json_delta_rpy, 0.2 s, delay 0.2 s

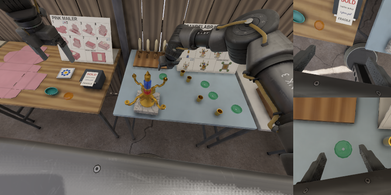R 707 -40 97, 37 11 -92, 31 -95 1, 71. L 474 421 314, 0 0 -100, 0 -100 0, 110. Base. Camera 120 9 633, 54 7 -84, 12 -99 0

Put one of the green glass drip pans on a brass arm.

{"right": {"position": {"x": 0.1, "y": -0.3, "z": -0.4}, "rotation": {"roll": -0.2, "pitch": 0.0, "yaw": 0.5}}}
